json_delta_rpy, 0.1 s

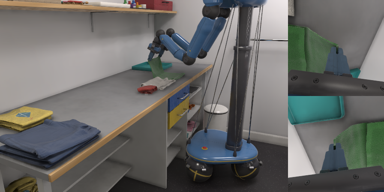R 587 -104 965, 43 0 -90, -90 -1 -43, 3. L 587 109 964, 43 0 -90, 90 -1 43, 3. Base. Camera -326 1975 1273, 44 -85 -29, -89 -46 -2

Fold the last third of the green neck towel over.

{"right": {"position": {"x": -0.7, "y": 0.7, "z": 1.0}, "rotation": {"roll": 0.0, "pitch": -0.6, "yaw": 0.0}, "grip": 0.02}, "left": {"position": {"x": -2.0, "y": -0.3, "z": 0.8}, "grip": 0.00}}
